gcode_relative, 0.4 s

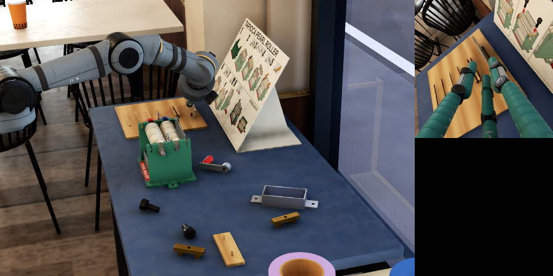R 720 402 81, 6 80 -60, 99 1 12, 26. Base. Camera 317 -1519 880, 21 88 -43, 97 -24 -4

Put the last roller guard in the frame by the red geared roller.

G91 G1 X-0.1 Y15.9 Z-24.5 A0.4 B-0.4 C0.1 S26.4
